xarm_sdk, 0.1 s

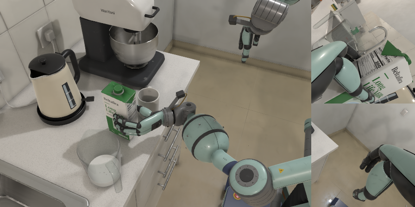R 439 -28 266, 0 -1 -100, 20 -98 1, 51, tips 15 14 124, 24 80 125, 7 80 125, -10 40 66. L 744 252 125, 100 1 8, 1 -100 2, 53, tips 12 0 125, 23 -68 126, 2 -68 126, -13 -69 122. Camera 412 740 761, 28 -64 -71, -92 -40 0
right.set_servo_cartesian([438.6, -28.4, 265.9, 179.6, 0.2, 11.5])
right.set_gripper_position(451)
right.move_thumb(14.9, 13.9, 124.4)
right.move_index(23.5, 79.6, 125.2)
right.move_middle(6.5, 80.1, 124.7)
right.move_ring(-9.8, 40.0, 65.7)
left.set_servo_cartesian([744.0, 252.3, 124.9, 16.7, -85.3, 164.0])
left.set_gripper_position(473)
left.move_thumb(11.7, 0.1, 125.2)
left.move_index(22.7, -68.2, 125.8)
left.move_middle(2.1, -68.5, 126.0)
left.move_ring(-12.5, -69.2, 122.1)

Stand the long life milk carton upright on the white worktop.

right.set_servo_cartesian([437.8, -28.4, 266.1, 179.6, 0.1, 11.5])
right.set_gripper_position(454)
right.move_thumb(15.0, 13.9, 124.5)
right.move_index(23.5, 79.4, 125.1)
right.move_middle(6.0, 80.5, 124.7)
right.move_ring(-9.8, 40.0, 65.8)
left.set_servo_cartesian([746.4, 251.5, 125.5, 17.5, -85.3, 163.0])
left.set_gripper_position(341)
left.move_thumb(17.7, -47.0, 120.1)
left.move_index(20.2, -41.2, 114.9)
left.move_middle(3.8, -51.6, 119.0)
left.move_ring(-12.1, -61.5, 119.9)
